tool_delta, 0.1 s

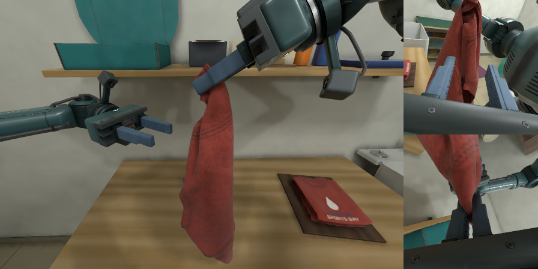R 3 41 234, -80 56 19, -32 -14 -94, 6. L -83 133 254, 90 4 -44, -44 0 -90, 42. Base. Head 0 28. Camera 1343, 0 47 88, 100 0 0

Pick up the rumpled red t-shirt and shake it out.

R500500500500500500501 L498496529500500500500 B500500500
